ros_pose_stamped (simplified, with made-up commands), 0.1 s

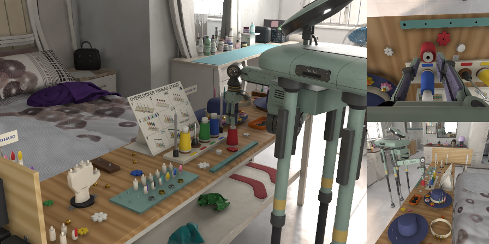R 674 -167 137, 0 0 -100, -26 97 0, 39. Base. Camera -741 1205 786, 76 -57 -32, -60 -80 0
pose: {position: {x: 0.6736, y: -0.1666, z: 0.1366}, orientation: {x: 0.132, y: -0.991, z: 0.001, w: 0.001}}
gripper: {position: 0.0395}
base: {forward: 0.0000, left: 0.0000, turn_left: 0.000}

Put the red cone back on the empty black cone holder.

pose: {position: {x: 0.6728, y: -0.1662, z: 0.1172}, orientation: {x: 0.132, y: -0.991, z: 0.001, w: 0.001}}
gripper: {position: 0.0386}
base: {forward: 0.0000, left: 0.0002, turn_left: 0.000}
